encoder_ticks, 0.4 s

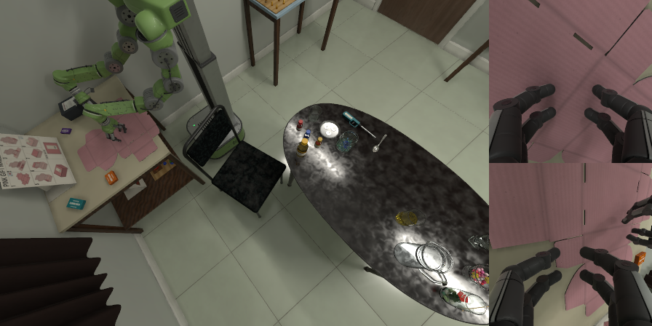R joints 16 36 13 53 89 -141 -42, 614 -207 63, -1 56 -83, -1 83 56, 26, tips 18 -21 147, 18 21 146, -18 21 146, -18 -21 146. L joints -19 13 38 58 46 -126 -81, 577 21 35, 12 -6 -99, 81 58 6, 49, tips 19 37 146, 18 -29 145, -18 -29 145, -18 29 145. Torso joints 657. Base. Camera 209 1085 1092, -12 -34 -93, -79 60 -13
2227,2454,2198,2655,3064,447,1567,26,18,-21,147,18,21,146,-18,21,146,-18,-21,146,1831,2193,2480,2709,2567,613,1129,49,19,37,146,18,-29,145,-18,-29,145,-18,29,145,657,0,0,2048

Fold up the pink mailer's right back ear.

2226,2456,2185,2654,3046,468,1546,26,18,-21,147,18,21,147,-18,21,147,-18,-21,146,1835,2220,2469,2684,2607,555,972,67,19,41,147,18,-41,147,-18,-41,147,-18,41,147,657,0,0,2048
